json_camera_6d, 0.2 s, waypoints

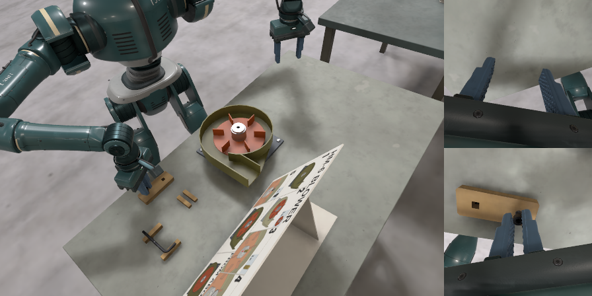R -215 113 835, 10 63 77, -27 76 -59, 12. L 213 -296 956, 11 64 76, -97 24 -6, 60. Base. Camera 728, -10 -64 -76
{"right": {"position": [-0.215, 0.113, 0.835], "rotation": [0.957, 0.154, -0.246, -0.274, 0.758, -0.592], "gripper": 0.012}, "left": {"position": [0.213, -0.296, 0.956], "rotation": [0.221, 0.730, -0.647, -0.969, 0.238, -0.061], "gripper": 0.060}, "base": [0.000, 0.000, 0.000]}

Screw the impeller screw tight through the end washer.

{"right": {"position": [-0.161, 0.048, 0.804], "rotation": [0.958, 0.152, -0.245, -0.272, 0.756, -0.595], "gripper": 0.000}, "left": {"position": [0.214, -0.296, 0.955], "rotation": [0.215, 0.730, -0.649, -0.971, 0.228, -0.067], "gripper": 0.060}, "base": [0.000, 0.000, 0.000]}
